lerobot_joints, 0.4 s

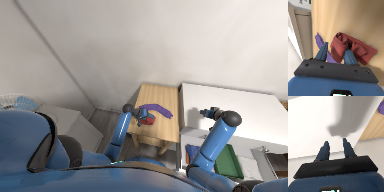R joints 23 5 129 13 -101 -16, 507 -342 456, 59 0 -81, 1 100 0, 44. L joints -6 -4 114 38 -90 24, 446 37 342, 20 -64 -74, -12 73 -67, 49. Torso joints 697. Base. Head 11 52. Camera 104 15 1054, 61 12 -78, 20 -98 0
{"right_j1.pos": 23.0, "right_j2.pos": 5.2, "right_j3.pos": 129.5, "right_j4.pos": 13.2, "right_j5.pos": -100.6, "right_j6.pos": -16.1, "right_grip.pos": 46, "left_j1.pos": -6.2, "left_j2.pos": -3.9, "left_j3.pos": 113.9, "left_j4.pos": 38.1, "left_j5.pos": -89.9, "left_j6.pos": 24.3, "left_grip.pos": 52, "t1.pos": 697.1, "forward.pos": 0.0, "left.pos": 0.0, "turn_left.pos": 0.0, "pan.pos": 11.5, "tilt.pos": 51.6}

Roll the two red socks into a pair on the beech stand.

{"right_j1.pos": 23.0, "right_j2.pos": 5.2, "right_j3.pos": 129.5, "right_j4.pos": 13.2, "right_j5.pos": -100.6, "right_j6.pos": -16.1, "right_grip.pos": 46, "left_j1.pos": -13.2, "left_j2.pos": -0.1, "left_j3.pos": 116.3, "left_j4.pos": 23.4, "left_j5.pos": -99.0, "left_j6.pos": 32.1, "left_grip.pos": 72, "t1.pos": 697.1, "forward.pos": -0.1, "left.pos": 0.0, "turn_left.pos": 0.0, "pan.pos": 11.5, "tilt.pos": 51.6}
